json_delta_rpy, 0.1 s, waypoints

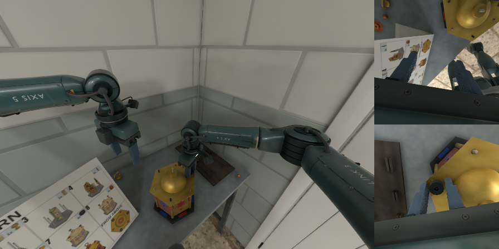R 484 -47 155, -1 0 -100, -79 62 0, 30. L 414 158 333, 0 1 -100, -52 -85 -1, 68. Base. Camera 119 -6 619, 85 -6 -53, -7 -100 0

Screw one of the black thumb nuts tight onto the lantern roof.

{"right": {"position": {"x": 1.1, "y": 0.8, "z": 0.5}, "rotation": {"roll": 0.0, "pitch": 0.0, "yaw": -12.5}, "grip": 0.16}, "base": {"forward": 0.1, "left": 0.0, "turn_left": 0.0}}
